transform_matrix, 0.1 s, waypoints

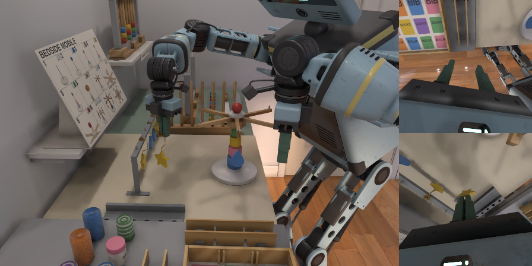R 577 -101 212, 1 0 -100, -54 84 0, 3. L 413 301 316, 0 0 -100, -65 -76 1, 50. Base. Camera 806 801 653, -33 -84 -43, -93 36 -1
right matrix: -0.844 -0.536 0.008 0.577 -0.536 0.844 0.004 -0.101 -0.009 -0.001 -1.000 0.212; gripper: 0.003
left matrix: 0.756 -0.655 -0.005 0.413 -0.655 -0.756 -0.005 0.301 -0.001 0.007 -1.000 0.316; gripper: 0.050
base: 0.000 0.000 0.000

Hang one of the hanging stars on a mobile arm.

right matrix: -0.353 -0.936 0.005 0.559 -0.936 0.353 0.007 -0.095 -0.008 -0.002 -1.000 0.224; gripper: 0.000
left matrix: 0.747 -0.665 -0.006 0.413 -0.665 -0.747 -0.003 0.301 -0.002 0.006 -1.000 0.316
